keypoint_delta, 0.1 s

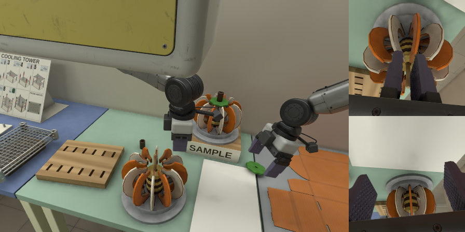R 288 413 453, -30 95 -4, 12 -1 -99, 89. L 37 375 464, 0 100 0, 0 0 -100, 14. Base. Camera 577, 3 52 86, 100 -6 0

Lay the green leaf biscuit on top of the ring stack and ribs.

R520519559484503479539504494 L468505551500500472497500526 B500500500
